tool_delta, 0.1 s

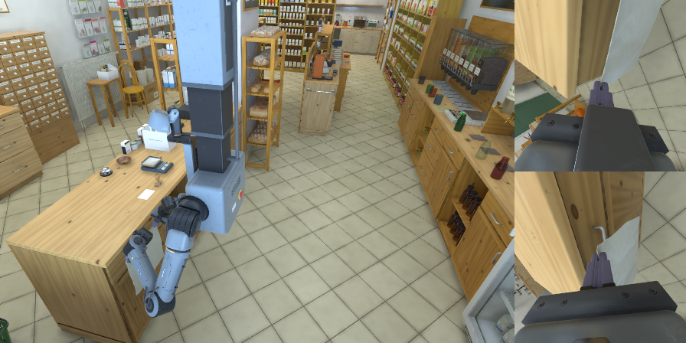R -569 1176 1258, -54 83 13, 81 56 -19, 2. L -626 1174 1012, -55 83 13, 81 56 -18, 2. Base. Camera 2050, 1 54 84, 100 -2 0

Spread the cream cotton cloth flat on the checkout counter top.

R501500500500500500498 L501500500500500500498 B500525500
